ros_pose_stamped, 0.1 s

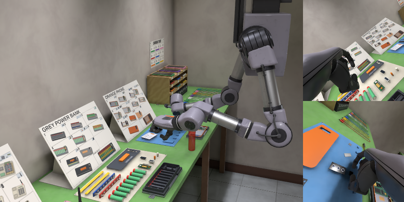R 401 -388 7, 0 0 -100, -36 -93 0, 9, tips 15 29 108, 22 63 110, 5 44 74, -11 40 66, -27 37 59. L 428 230 203, 45 -21 -87, -79 36 -50, 10, tips 16 -29 108, 22 -64 110, 5 -43 74, -11 -40 66, -27 -37 59. Base. Camera 144 1484 758, 23 -93 -30, -97 -23 -2
right_pose: {position: {x: 0.4008, y: -0.3883, z: 0.0069}, orientation: {x: 0.983, y: -0.185, z: -0.001, w: 0.000}}
right_gripper: {position: 0.0090}
right_thumb: {thumb_x: 0.0154, thumb_y: 0.0295, thumb_z: 0.1079}
right_index: {index_x: 0.0224, index_y: 0.0633, index_z: 0.1095}
right_middle: {middle_x: 0.0050, middle_y: 0.0437, middle_z: 0.0742}
right_ring: {ring_x: -0.0113, ring_y: 0.0399, ring_z: 0.0658}
right_little: {little_x: -0.0270, little_y: 0.0374, little_z: 0.0593}
left_pose: {position: {x: 0.4280, y: 0.2305, z: 0.2031}, orientation: {x: -0.520, y: 0.814, z: -0.220, w: 0.138}}
left_gripper: {position: 0.0103}
left_thumb: {thumb_x: 0.0155, thumb_y: -0.0286, thumb_z: 0.1082}
left_index: {index_x: 0.0225, index_y: -0.0644, index_z: 0.1097}
left_middle: {middle_x: 0.0050, middle_y: -0.0435, middle_z: 0.0743}
left_ring: {ring_x: -0.0113, ring_y: -0.0403, ring_z: 0.0655}
left_little: {little_x: -0.0270, little_y: -0.0374, little_z: 0.0593}
base: {forward: 0.0000, left: 0.0000, turn_left: 0.000}

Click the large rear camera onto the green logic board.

right_pose: {position: {x: 0.4007, y: -0.3883, z: -0.0016}, orientation: {x: 0.983, y: -0.184, z: -0.001, w: 0.000}}
right_gripper: {position: 0.0091}
right_thumb: {thumb_x: 0.0153, thumb_y: 0.0289, thumb_z: 0.1085}
right_index: {index_x: 0.0221, index_y: 0.0629, index_z: 0.1093}
right_middle: {middle_x: 0.0050, middle_y: 0.0436, middle_z: 0.0741}
right_ring: {ring_x: -0.0115, ring_y: 0.0399, ring_z: 0.0659}
right_little: {little_x: -0.0274, little_y: 0.0377, little_z: 0.0586}
left_pose: {position: {x: 0.4278, y: 0.2301, z: 0.2032}, orientation: {x: -0.520, y: 0.814, z: -0.220, w: 0.138}}
left_gripper: {position: 0.0106}
left_thumb: {thumb_x: 0.0154, thumb_y: -0.0279, thumb_z: 0.1084}
left_index: {index_x: 0.0227, index_y: -0.0645, index_z: 0.1097}
left_middle: {middle_x: 0.0050, middle_y: -0.0435, middle_z: 0.0744}
left_ring: {ring_x: -0.0115, ring_y: -0.0403, ring_z: 0.0652}
left_little: {little_x: -0.0275, little_y: -0.0382, little_z: 0.0589}
base: {forward: -0.0002, left: 0.0000, turn_left: 0.000}
